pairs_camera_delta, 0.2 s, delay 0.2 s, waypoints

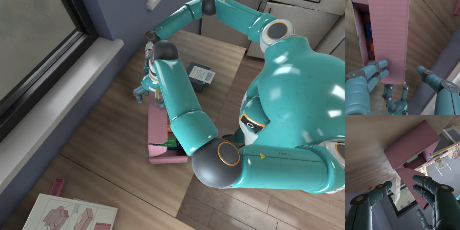R -88 -104 843, 2 100 -2, 85 -3 -52, 43, tips 0 -31 145, 12 29 146, -12 30 147. L -77 -50 696, -24 46 86, -97 -9 -22, 60, tips 0 39 145, 12 -39 147, -12 -38 147. Base. Camera 824, -4 -47 -88

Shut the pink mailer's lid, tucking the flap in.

R: position x=-26 y=+5 z=+17 rotation rx=+12.4 ry=+28.4 rz=+1.1 grip=+1 thumb thumb_x=+0 thumb_y=+0 thumb_z=+0 index index_x=+0 index_y=+0 index_z=+0 middle middle_x=+0 middle_y=-1 middle_z=+0 | L: position x=+0 y=+2 z=+1 rotation rx=-0.1 ry=-0.4 rz=+0.3 grip=-1 thumb thumb_x=+0 thumb_y=+1 thumb_z=+0 index index_x=+0 index_y=+0 index_z=+0 middle middle_x=+0 middle_y=-1 middle_z=+0 | base forward=+0 left=+0 turn_left=+0.0
